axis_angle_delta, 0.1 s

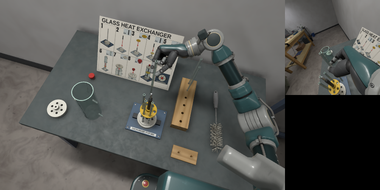R 448 221 344, -79 31 -53, 37 93 -1, 0, tips 15 34 124, 16 54 126, 7 45 62, -10 42 56, -22 42 51. Base. Camera 52 172 918, 45 10 -89, 29 -96 4

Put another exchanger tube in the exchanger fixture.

position: -1.1 1.2 0.2; rotation: 0.00 0.01 1.00 8.0; gripper: 0.0; thumb: 0.1 1.3 -0.4; index: 0.3 -1.2 -0.4; middle: 0.0 0.0 0.0; ring: 0.0 0.0 0.0; little: 0.0 0.0 0.0
base: 0.0 0.0 0.0
